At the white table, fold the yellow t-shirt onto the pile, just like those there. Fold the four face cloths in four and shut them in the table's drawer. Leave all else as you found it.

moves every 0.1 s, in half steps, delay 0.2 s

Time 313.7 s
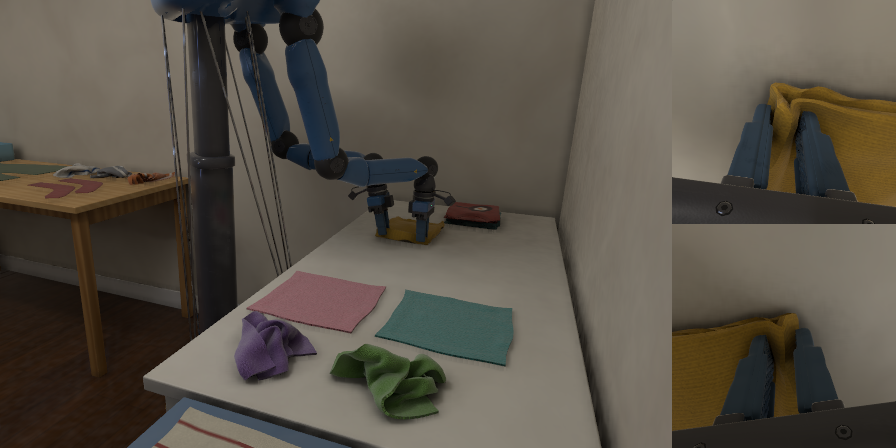C516 R572618617502600499458500409017e498551587 L543617632520597491542500591019e457549663

R498502499500500500491 L500502500500500500492
R498502499500500500491 L500502500500500500492
R500502500500500500491 L500500500500500500495
L500500500500500500495
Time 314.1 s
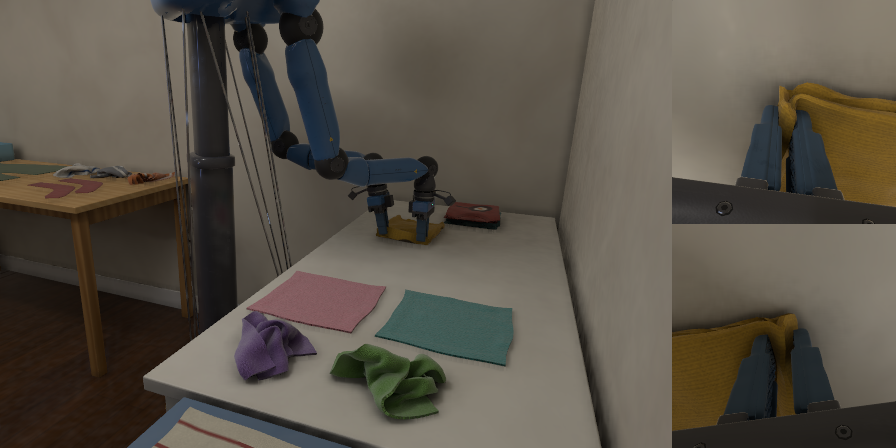C516 R572618617502600499458500409017e498551587 L543617632520597491542500591010e457549663

R500502500500500500495
R501502498500500500495
R501502498500500500495
hold
R500502500
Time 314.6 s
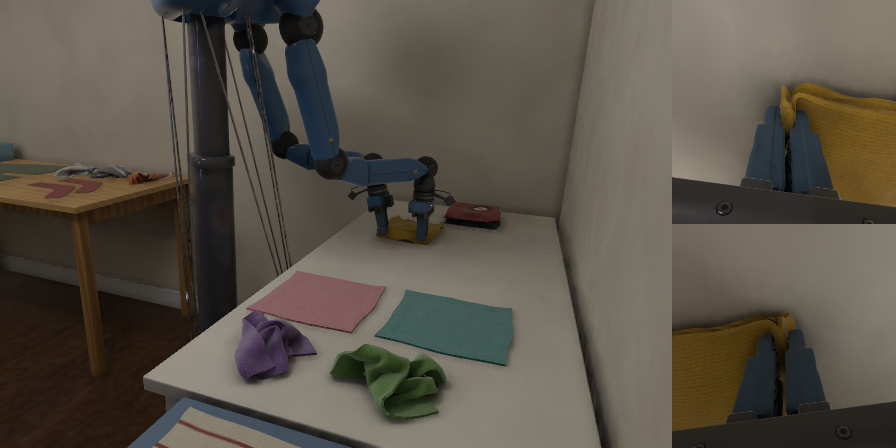C516 R572618617502600500458500409009e498551586 L543617632520597491542500591007e457549663

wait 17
R500500500 L500500500
R502492501 L501490503502500501500
R503482503503500497500 L501480503504500500500
R504476506506502496500 L503476503507500499500
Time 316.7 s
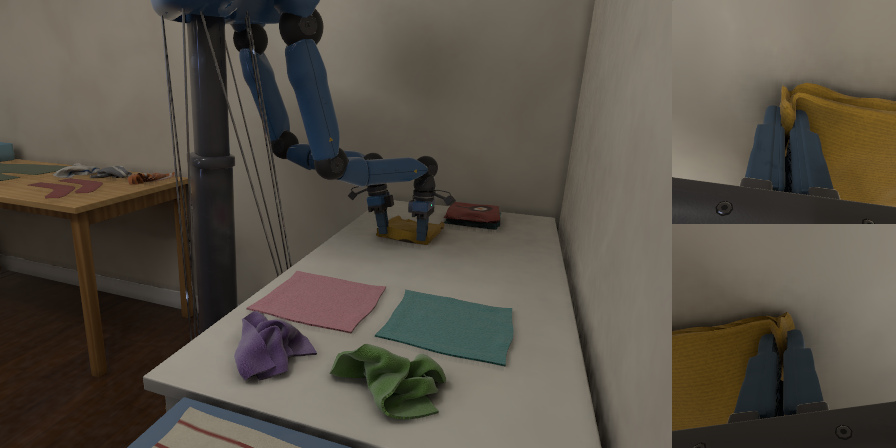C516 R572617617502600500458500409008e498551586 L543616632520598491542499591007e457549663

R504472506505502498500 L502472505508500497500
R507458514511500496500 L505458513511500494500
R510444522517498492500 L508444521514498493500
R510440527518498491500 L510438527517498492500
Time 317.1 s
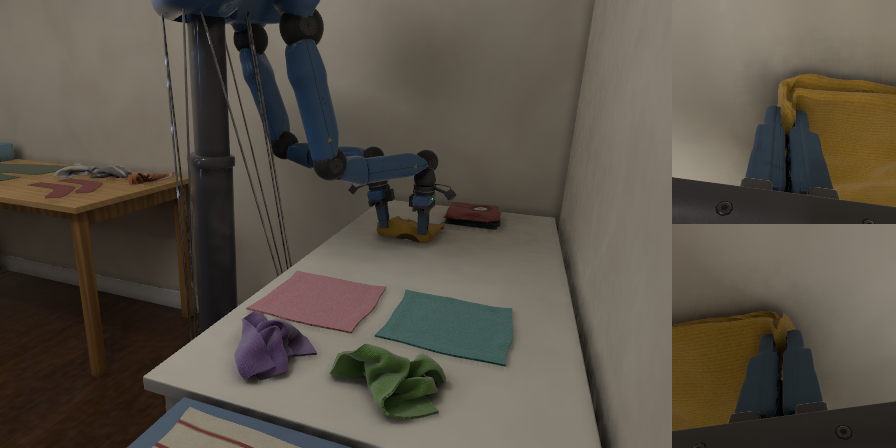C516 R573610619505600506457507410008e497552586 L544609634523597498542492590007e456549663

R510438527517498492500 L508438526519498493500
R510438527516498494500 L509438524517498492500
R513438528514498493500 L511436523514500493500
R513438528514498493500 L512438526516498494500
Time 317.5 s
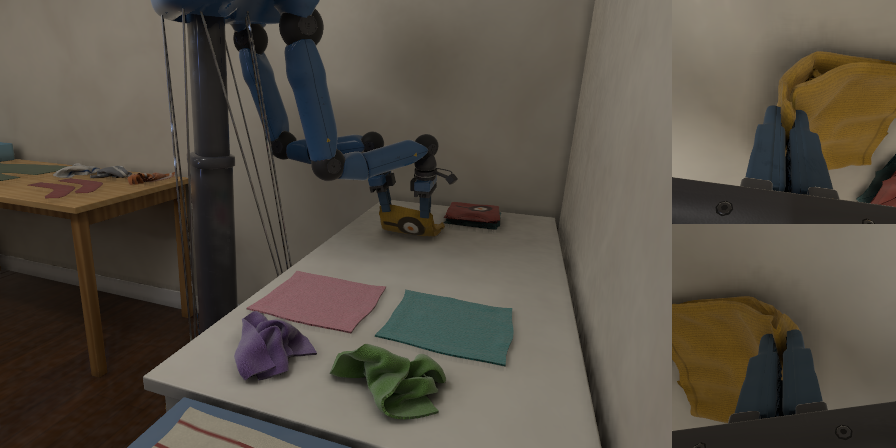C516 R575598624510598517459520411008e496552585 L546597638527596509540480589007e456549663

R512436527516498494500 L512438526516498494500
R512436527514498493500 L511436525514498493500
R512438526514498493500 L511438523514498493500
R515444516513498495500 L514444513513498495500
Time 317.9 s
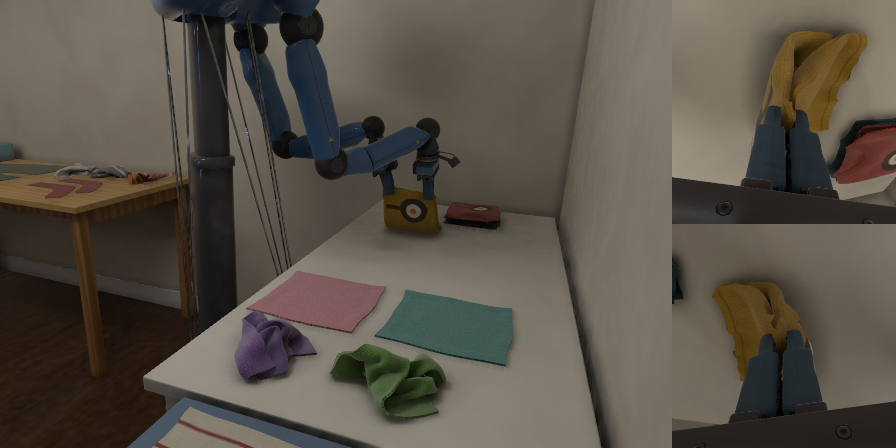C516 R578582631515594529462533413008e499551586 L549581645533592521538467586007e458548661

R519448507511500494500 L517448506513498495500
R521452503511500494500 L519452502511498494500
R521452503512498497500 L518452499511498494500
R519452502511498496500 L518452499512498497500
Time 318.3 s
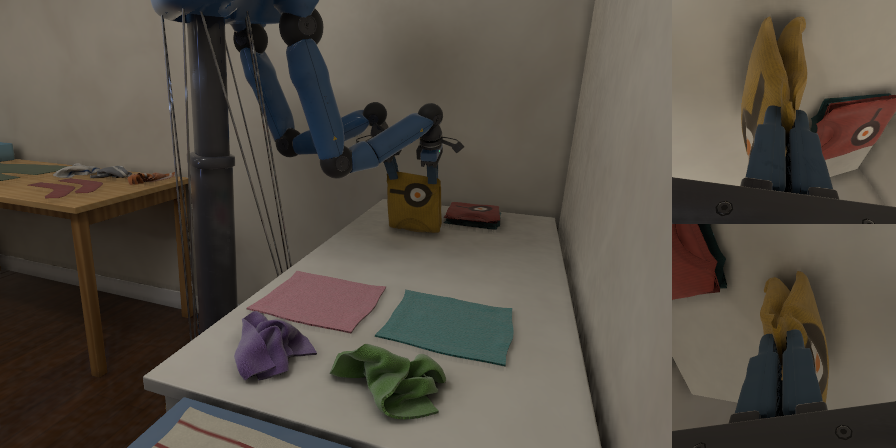C516 R582570634519591538464542417007e503550587 L552569647536588530535458583007e463546659

R520452500511498494500 L521452498511498496500
R527462495 L526462492506498496500
R533474486 L532474484
R537480482 L535478481
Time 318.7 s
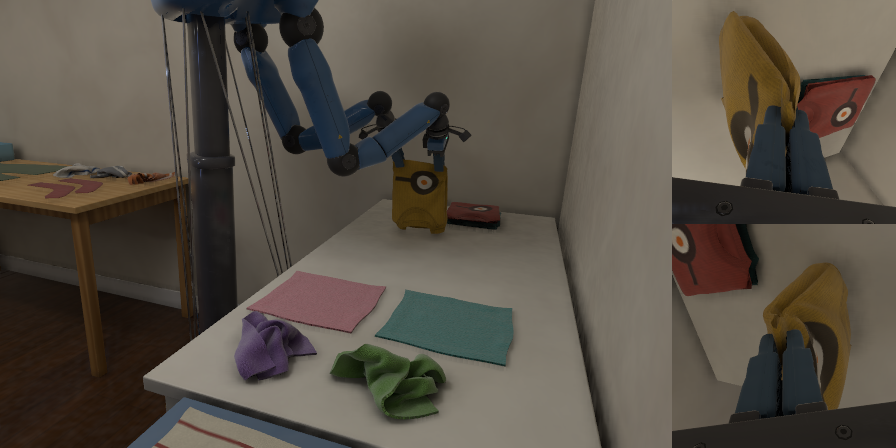C516 R587560634521587545467549420007e508548587 L557560646538585537533451581007e469542655

R539480483500498500500 L536478479
R537478482 L536480479
R535478481 L536480479
R537482477498500499500 L534482478500498500500
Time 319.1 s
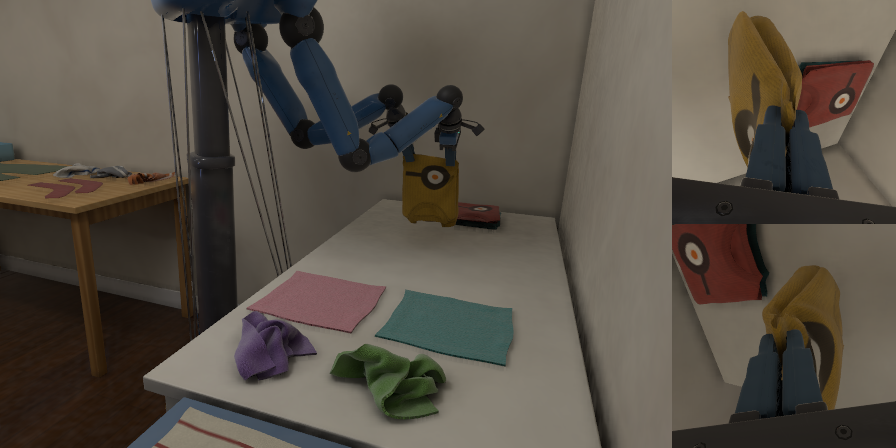C516 R596556630520587545468549419007e517545587 L566555642538585537533451581007e476537651

R535488477 L535486477497498501500
R536490475497500501500 L536488475
R536488475497500501500 L536488475497500501500
R536488475496498500500 L535488472496500500500
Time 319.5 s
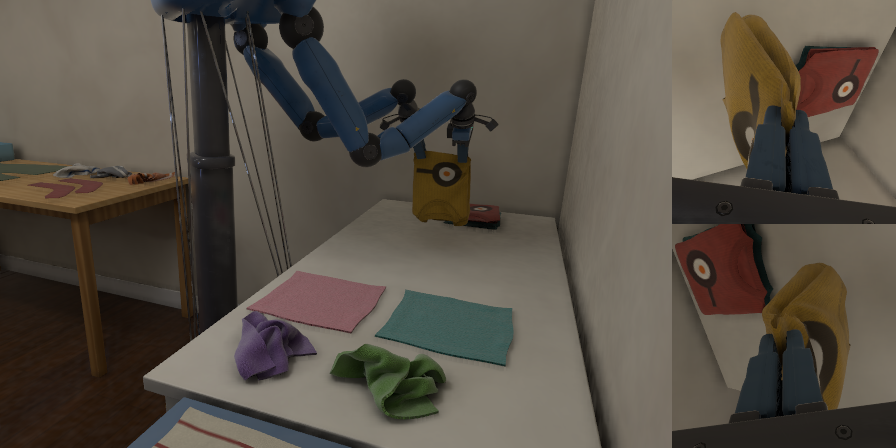C516 R604553624519588544467548418007e524541586 L574552637537586536532452582007e484529647

R533490476 L533488476
R519492487 L518492484497500501500
R506496496 L504496495
hold
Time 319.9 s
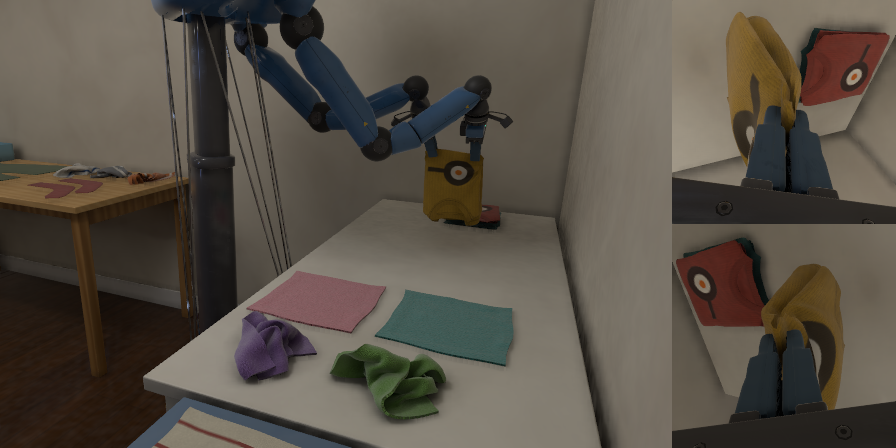C516 R611551620519589542468546417007e530537585 L580550631536587534532454583007e490523644

hold
hold
hold
hold
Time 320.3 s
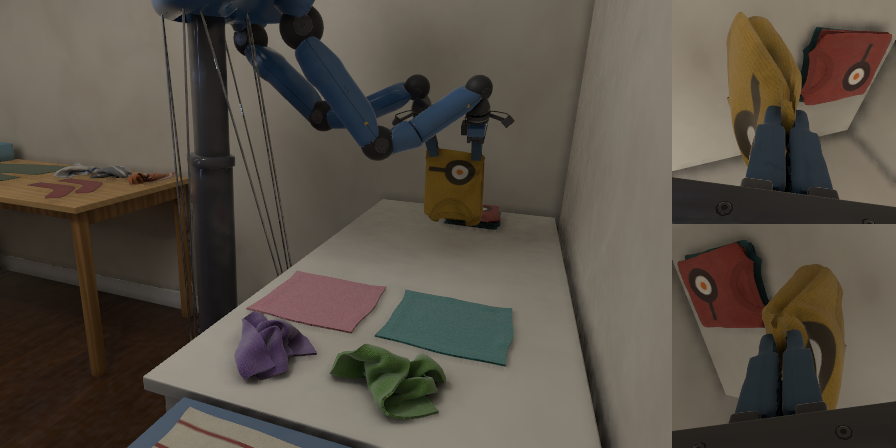C516 R611551620519589542468546417007e530537585 L580550632536587534532454583007e490523644

hold
hold
hold
hold
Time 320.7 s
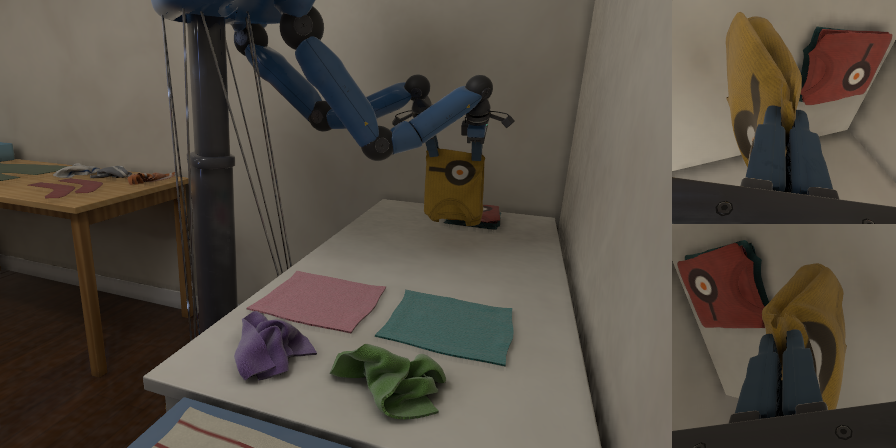C516 R611551620519589542468546417007e530537585 L580550632536587534532454583007e490523644

hold
hold
hold
hold
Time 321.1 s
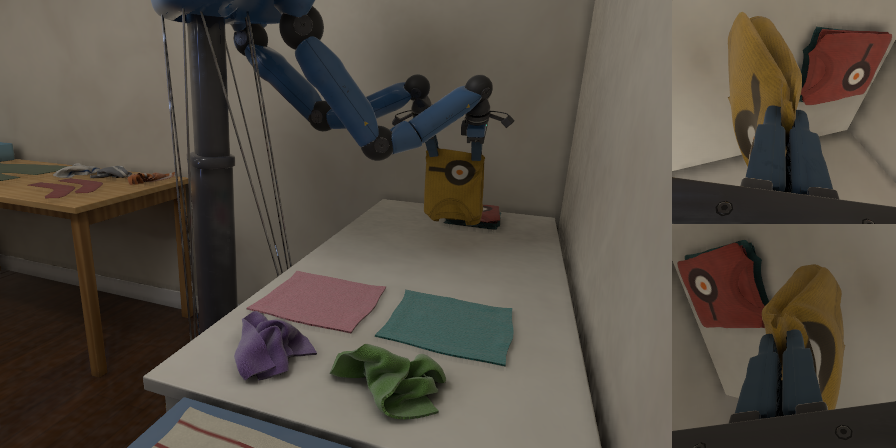C516 R611551620519589542468546417007e530537585 L580550632536587534532454583007e490523644

hold
hold
hold
hold
